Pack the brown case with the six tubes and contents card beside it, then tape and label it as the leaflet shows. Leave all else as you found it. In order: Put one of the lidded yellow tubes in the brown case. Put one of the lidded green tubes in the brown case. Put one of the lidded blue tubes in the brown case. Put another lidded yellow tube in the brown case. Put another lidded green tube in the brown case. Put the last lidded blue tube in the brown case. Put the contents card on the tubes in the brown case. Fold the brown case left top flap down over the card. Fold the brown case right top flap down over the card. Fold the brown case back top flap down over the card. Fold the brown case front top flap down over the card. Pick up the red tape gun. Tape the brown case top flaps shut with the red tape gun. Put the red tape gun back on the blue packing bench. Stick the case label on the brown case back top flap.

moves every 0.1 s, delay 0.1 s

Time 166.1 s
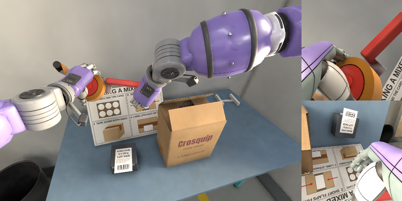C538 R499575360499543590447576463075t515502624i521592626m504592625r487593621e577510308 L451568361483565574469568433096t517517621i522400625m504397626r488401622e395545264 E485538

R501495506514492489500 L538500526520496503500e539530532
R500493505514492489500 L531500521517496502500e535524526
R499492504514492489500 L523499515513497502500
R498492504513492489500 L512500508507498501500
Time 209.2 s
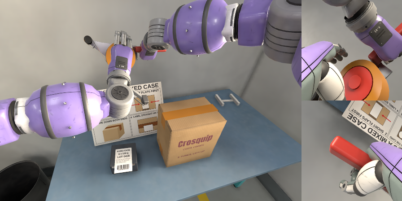C538 R496546410476486596489599512000t526539624i521539592m505537569r491539569e560512313 L474551379467531589477589461096t515527614i521379615m504379616r487379612e422546284 E485538

L499506518
L499504511
hold
hold
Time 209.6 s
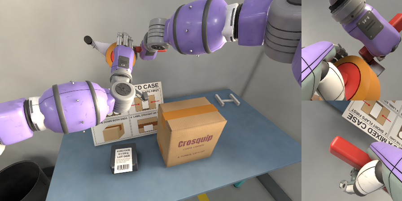C538 R496546410476486596489599512000t526539624i521539592m505537569r491539569e560512313 L474553384468531589477589461096t515527614i521379615m504379616r487379612e424547285 E485538

hold
Lt500497502i500504503m500503502r500503502
Lt500495503i500506504m500505503r500505504
Li500506504m500505503
Lt500501500i500506504m500504503r500505503
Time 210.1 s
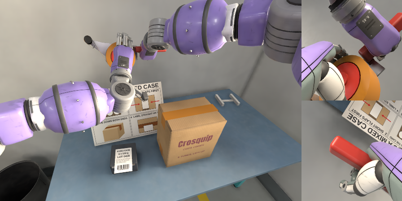C538 R496546411476486596489599512000t526539624i521539592m505537569r491539569e560512313 L474553384468531589477589461096t515524616i521384618m504383618r488383616e424547285 E485538

Lt500503498i500506503m500504503r500506503
Li500506503m500504503r500505503
Li500506503m500505503r500504503
Li500500501m500505503r500504503
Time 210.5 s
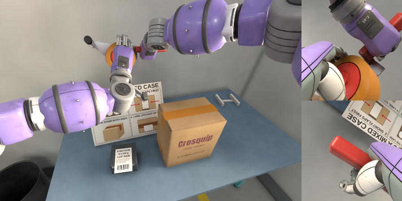C538 R496546410476486596489599512000t526539624i521539592m505537569r491539569e560512313 L474552384468531589477589461096t515527614i521390622m504387622r488388619e424547285 E485538

Li500498499m500505503r500505503
Lm500505502r500506502
Lm500505501r500506501
Lm500505500r500505500
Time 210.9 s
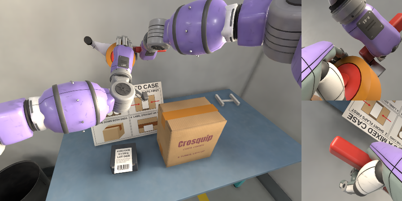C538 R496546410476486596489599512000t526539624i521539592m505537569r491539569e560512313 L474552384468531589477589461096t515527614i521389621m504393625r488394622e424547285 E485538

Lm500505500r500504500
Lt500490505i500507503m500504501r500500499
Lt501478508i499514504m500508501r500499500
R500499500498500501500 Lt501469510i499520505m500512502
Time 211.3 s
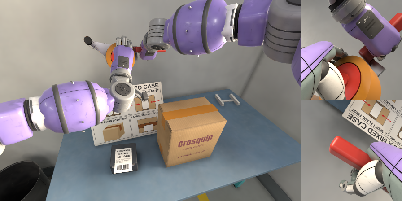C538 R496546411476486596489599512000t526539624i521539592m505537569r491539569e560512313 L474552384468531589477589461096t515519618i521392623m504395625r488398621e424547285 E485538

R500499499 Lt501476506i499518504m500515501
Lt500480504i499519504m500518500r500502500
Lm500518500
Lt499481503
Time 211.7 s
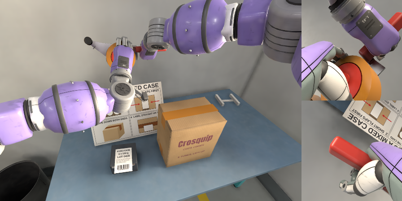C538 R496545411476486596489599512000t526539624i521539592m505537569r491539569e560511313 L474553384468531589477589461096t516512621i521395623m504395625r488398622e424547285 E485538

Lm500519501r500505501
R500501499500500500500t502513496i500494495r500501498
Rt500507499i500498506m500499503
R500501498t496488503i499517527m500504523r500499508 Lt498482503i499519505
R500500498498499501500t493467503i499546534m499530549r496513537
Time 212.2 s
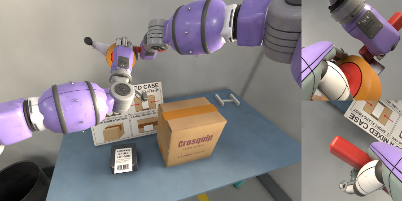C538 R496545411476485596490599513000t525535625i521541602m506536576r491538571e560512313 L474553384468531589477589460096t516513622i521393623m504394625r487398622e424547285 E485538

Rt493455499i500557525m499562550r493544551 Lt497483503i499521505
Rt493461496i501549504r495561542 Lt495483503i499523505
Rm500536508r499550517
Rm500519499r503527501 Lt494482502r501505501
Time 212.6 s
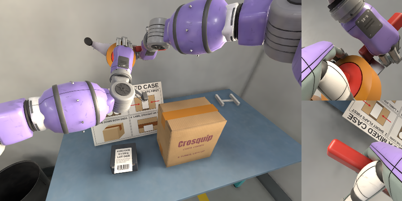C538 R496546410475486596490599512093t516490624i521600626m504596626r486593624e560511313 L474553384468531589477589461096t517516622i521392623m504395625r487399622e424547285 E485538

Rr502513497 Lt493482503m501520501
R500500498r501508498
R502502490
R505503479
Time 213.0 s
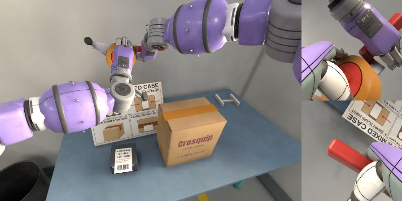C538 R496546409476486596490599511096t516488623i521601626m504607625r488607622e562511313 L474553384468531589477589461096t515516621i522392623m505394625r488398622e424547285 E485538

R509504467 Lt495483502m500521501
R511505460
R511506456e527496490
R510505458e524496490
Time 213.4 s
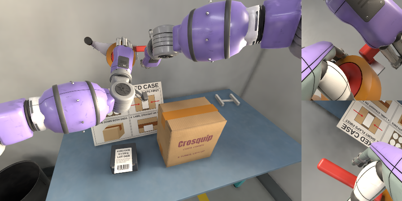C538 R500549391475486596489599512096t516488623i521601626m504607625r488607622e572510310 L474553385468531589477589461096t516513622i522392623m504395626r488398622e424548285 E485538

R508504467e518497492 Lt495485502i499524505r501506501
R506506477
R503501488
hold
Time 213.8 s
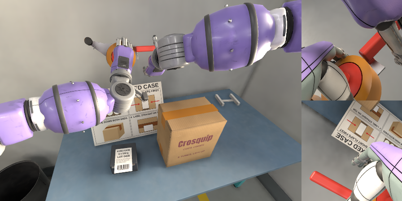C538 R503549383475486596489599512096t516488623i521601626m504607625r488607622e578509307 L474552384468531589477589461096t517513622i522393623m504395626r488399622e424547285 E485538

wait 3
Li499522505
E508502
E530507
E562514
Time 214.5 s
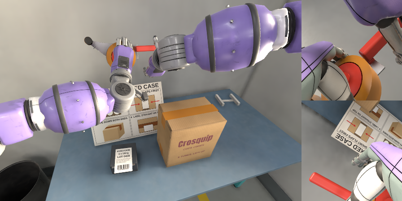C538 R505550383477486596490599512096t516488623i521601626m504607625r488607622e579509306 L476553385469531590477589461096t516515622i522392623m504394626r488398622e425547286 E486538

E597521
E624527
E638530
E638530
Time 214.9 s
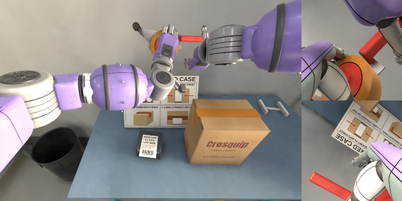C543 R563548370515486598495599515096t516488623i521601626m504607625r488607622e602507271 L537551383505531595464589473096t516515622i522392623m504394626r488398622e452546312 E508543

E623527
E593520
E556512
hold
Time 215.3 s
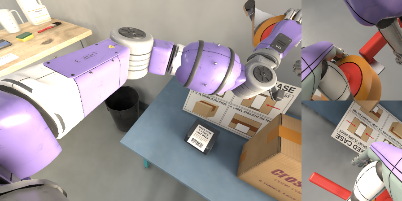C549 R622546325560486579502599515096t516488623i521601626m504607625r488607622e609505218 L605549349550531581455589494096t516515622i522392623m504394626r488398622e497544326 E537549

hold
hold
hold
hold
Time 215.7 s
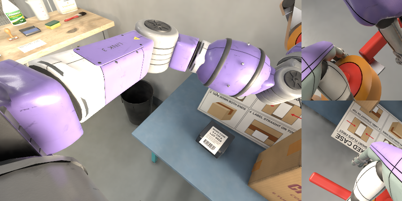C550 R627546318565486575503599515096t516488623i521601626m504607625r488607622e608505212 L612549343555531578455589496096t516515622i522392623m504394626r488398622e502543326 E540550

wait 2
B503497497
Li499524505 B506494492
B509490486
B513486481
B517482477
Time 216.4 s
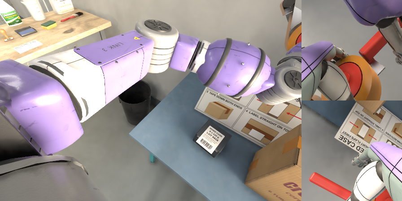C550 R627546318565486575503599515096t516488623i521601626m504607625r488607622e609505211 L612549342555531578455589496096t516515622i522392623m504394626r488398622e504543326 E540550

B520478472
B522475468
B525471463
B528468458
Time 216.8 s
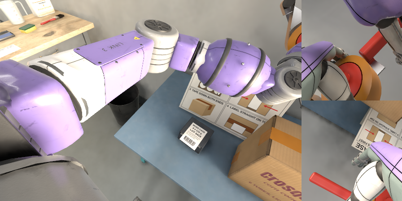C550 R627545318565486575504599515096t516488623i521601626m504607625r488607622e609505212 L612548343555531578455589496096t516515622i522392623m505394626r488398622e503543326 E540550

B530466456
B532463453
B534461451
B536459448
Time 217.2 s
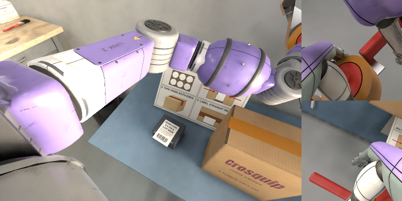C550 R627545318565486575504599515096t516488623i521601626m504607625r488607622e609505212 L612548343555531578455589496096t516515622i522392623m505394626r488398622e503543326 E540550

B536459447
B536458445
B536458446
B536458446
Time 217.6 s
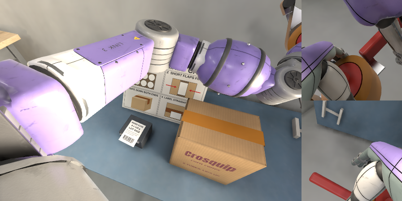C550 R627546318564486575503599515096t516488623i521601626m504607625r488607622e611505210 L612549343555531578455589496096t516515622i522392623m505394626r488398622e507543326 E540550

B536458447
B535460449
B534461450
B532463453
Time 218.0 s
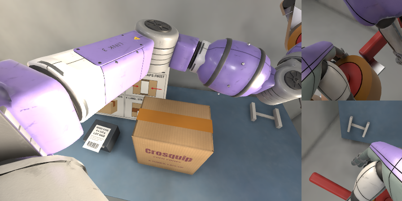C550 R627546318564486575503599515096t516488623i521601626m504607625r488607622e608505212 L612549343555531578455589496096t516515622i522392623m505394626r488398622e502543326 E540550

B530465456
B528469460
B525472463
B523475466
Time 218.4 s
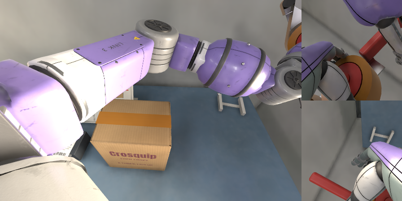C550 R627546318564486575503599515096t516488623i521601626m504607625r488607622e610505211 L612549343554531578455589496096t516515622i522392623m505394626r488398622e505543326 E540550

B520478471
B517481476
B513486482
B509490487
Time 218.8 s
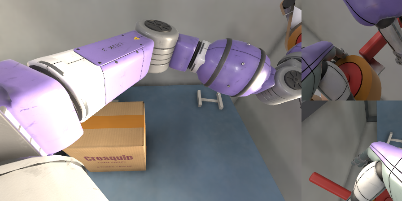C550 R627546318564486575503599515096t516488623i521601626m504607625r488607622e608505212 L611549343554531578455589496096t516515622i522392623m505394626r488398622e503543326 E540550

B506494492
Lt496482502i498524505r501505501
hold
hold
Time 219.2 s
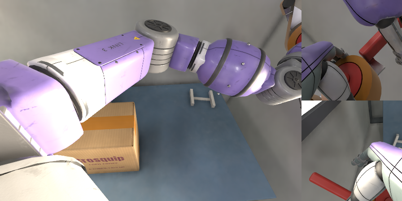C550 R627546318564486575503599515096t516488623i521601626m504607625r488607622e608505212 L612549343555531578455589496096t517514622i522392623m505394626r488398622e502543326 E540550

hold
L500499499
hold
hold
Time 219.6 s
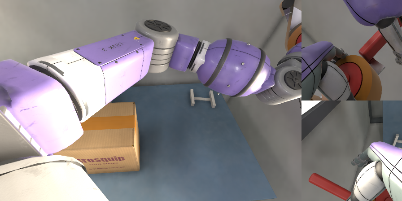C550 R627546318565486575503599515096t516488623i521601626m504607625r488607622e608505212 L612549342555531578455589496096t518513622i521392623m505395626r488399622e502543326 E540550

hold
L491500508497500503500
L481501516494500506500
L470500526491499509500e467486519
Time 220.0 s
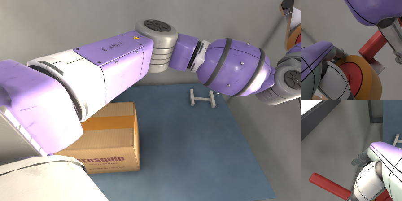C550 R627546318565486575503599515096t516488623i521601626m504607625r488607622e608505212 L609549345554535577452588494096t518513622i521392623m505395626r488399622e498542329 E540550

L463501532489499512500e460480520
L460501535488500514500t493483502i499524505e456478518
L458503535487500514500e455478515
L460507531487500514500e460479511
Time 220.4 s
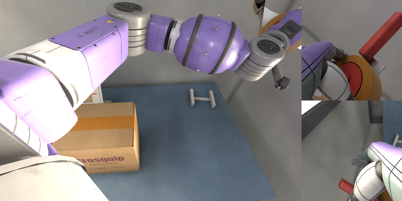C550 R627546318564486575503599515096t516488623i521601626m504607625r488607622e608505212 L594551358545555570438576480096t517513622i522392623m505395626r488398622e481534336 E540550

L461511528487499514500e464482507
L462515524488501514500e465484505
L464520519488504514500e467486503
L465527515489507514500e470489501
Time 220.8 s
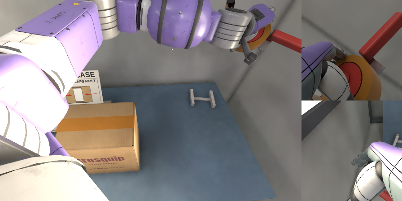C550 R627546318565486575503599515096t516488623i521601626m504607625r488607622e608505212 L576559369531577556422554469096t517514622i522392622m505394626r488398622e466527339 E540550

L466528512490508514500
L468533507490508514500
L468538504489508514500
L468539503489508514500
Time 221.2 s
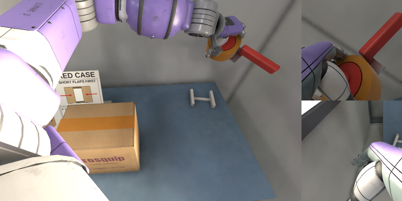C550 R627546318565486575503599515096t516488623i521601626m504607625r488607622e608505212 L561574372519589541409532472096t517514622i522392622m505394626r488398622e456525338 E540550

L469539501490508513500
L470540500490509513500e495493499
L470541500490509513500e498497500
L471540499491507510500e495506500
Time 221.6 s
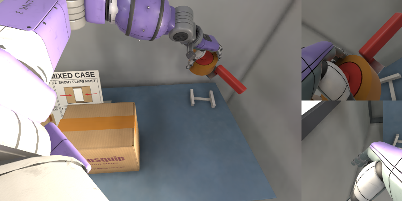C550 R627546318565486575503599515096t516488623i521601626m504607625r488607622e608505212 L550589372507596527403513480096t517514622i522392622m504394626r488397622e454523338 E540550

L469543497492506507500
L469543495493505503500
L468546494494504502500
L469545494494504501500
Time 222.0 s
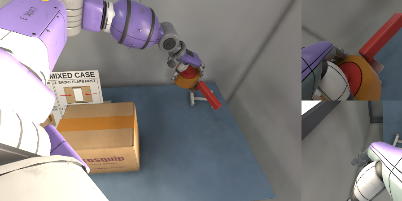C550 R627546318565486575503599515096t516488623i521601626m504607625r488607622e608505212 L535610370501599515401502488096t517514622i522391622m504394626r488397622e448531338 E540550

L470545493494504501500
L469546492494505501500
L470544493494505501500
L471544493494504501500
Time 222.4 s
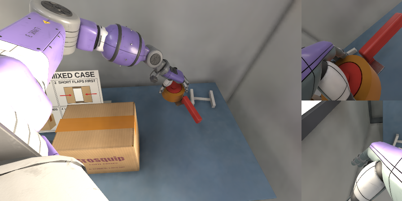C550 R627546318565486575503599515096t516488623i521601626m504607625r488607622e608505212 L522630367500600506400500494096t516514622i522391622m504394626r488397622e443543335 E540550

L474541493495504500500e494525493
L479531495496503500500
L485521497497502500500
L492511498
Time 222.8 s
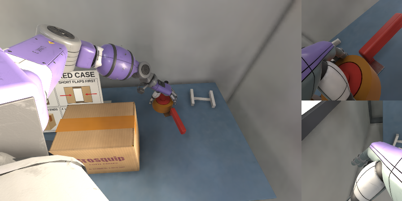C550 R627546318565486575503599515096t516488623i521601626m504607625r488607622e608505212 L514643365500600500400500498096t516514622i522391622m504393626r488397622e441552333 E540550

hold
L501498500
hold
hold
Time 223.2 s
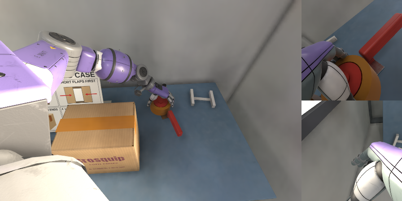C550 R627546318565486575503599515096t516488623i521601626m504607625r488607622e608505212 L513645364499600499400499499096t516514622i522391622m504393626r488397622e441553333 E540550

hold
L500498500
L500497500
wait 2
L499499500
hold
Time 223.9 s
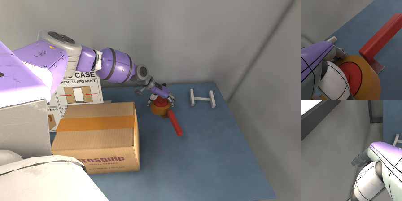C550 R627546318565486575503599515096t516488623i521601626m504607625r488607622e608505212 L513645364499600499400499499096t516514622i522391622m504393626r488397622e441553333 E540550

L499505500
L499516500
L499524500
L499526500
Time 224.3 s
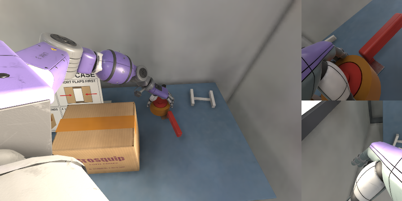C550 R627546318565486575503599515096t516488623i521601626m504607625r488607622e608505212 L512651364499600499400499499096t516514622i522391622m504393626r488397622e443557332 E540550

L500521500
L500517500500500500500
L500511500
hold
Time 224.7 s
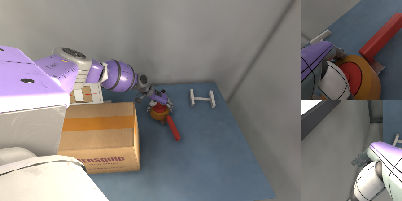C550 R627546318565486575503599515096t516488623i521601626m504607625r488607622e608505212 L512659364499600499400499499096t516514622i522391622m504393626r488397622e446564330 E540550

L499501500
hold
hold
hold
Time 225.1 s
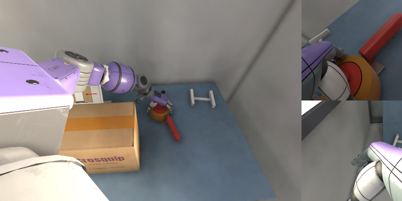C550 R627546318565486575503599515096t516488623i521601626m504607625r488607622e608505212 L512659364500600499400500499096t516514622i522391622m504393626r488397622e446564330 E540550

hold
L499502500
L499503500
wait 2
Lt496484502i499522505m501519501r501505501
Lt498494501i500509503m500508501r500502501
Lt500501500i500500501m499500500r500499500
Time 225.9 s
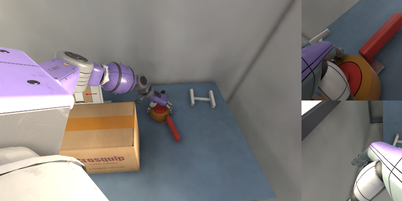C550 R627546318565486575503599515096t516488623i521601626m504607625r488607622e608505213 L512659364500600499400500499096t516513622i522390622m505392625r488396622e446564330 E540550

Lt500502500i500499500m500499500
Lt500502500i500501500m500499499r500499500
Lt500498501i500501500m500498499r500498500
Lt500498501i499501499m500496497r500495498
